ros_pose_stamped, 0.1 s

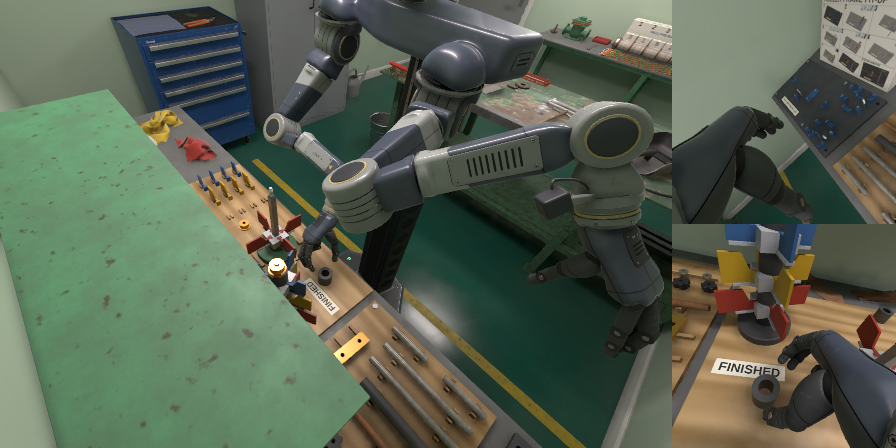R 319 184 79, 3 42 -91, 100 -5 1, 57, tips 15 11 125, 24 82 125, 6 83 125, -10 40 66, -22 39 60. L 179 621 423, 0 0 -100, 2 -100 0, 96, tips 15 12 123, 21 -106 124, 4 -106 125, -13 -107 122, -28 -104 102. Base. Camera 584 617 791, -38 -56 -74, -86 50 7
right_pose: {position: {x: 0.3190, y: 0.1838, z: 0.0792}, orientation: {x: -0.708, y: -0.673, z: -0.158, w: 0.147}}
right_gripper: {position: 0.0567}
right_thumb: {thumb_x: 0.0150, thumb_y: 0.0107, thumb_z: 0.1247}
right_index: {index_x: 0.0241, index_y: 0.0824, index_z: 0.1250}
right_middle: {middle_x: 0.0062, middle_y: 0.0826, middle_z: 0.1250}
right_ring: {ring_x: -0.0099, ring_y: 0.0398, ring_z: 0.0657}
right_little: {little_x: -0.0215, little_y: 0.0393, little_z: 0.0596}
left_pose: {position: {x: 0.1791, y: 0.6205, z: 0.4228}, orientation: {x: 1.000, y: 0.010, z: -0.002, w: 0.001}}
left_gripper: {position: 0.0960}
left_thumb: {thumb_x: 0.0151, thumb_y: 0.0120, thumb_z: 0.1231}
left_index: {index_x: 0.0211, index_y: -0.1057, index_z: 0.1242}
left_middle: {middle_x: 0.0040, middle_y: -0.1062, middle_z: 0.1253}
left_ring: {ring_x: -0.0125, ring_y: -0.1069, ring_z: 0.1215}
left_little: {little_x: -0.0281, little_y: -0.1044, little_z: 0.1022}
base: {forward: 0.0000, left: 0.0000, turn_left: 0.000}

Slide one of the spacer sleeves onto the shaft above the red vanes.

right_pose: {position: {x: 0.3191, y: 0.1841, z: 0.0765}, orientation: {x: -0.708, y: -0.673, z: -0.158, w: 0.147}}
right_thumb: {thumb_x: 0.0150, thumb_y: 0.0108, thumb_z: 0.1247}
right_ring: {ring_x: -0.0099, ring_y: 0.0399, ring_z: 0.0658}
right_little: {little_x: -0.0209, little_y: 0.0389, little_z: 0.0591}
left_pose: {position: {x: 0.1789, y: 0.6203, z: 0.4228}, orientation: {x: 1.000, y: 0.010, z: -0.002, w: 0.001}}
base: {forward: 0.0001, left: 0.0000, turn_left: 0.000}
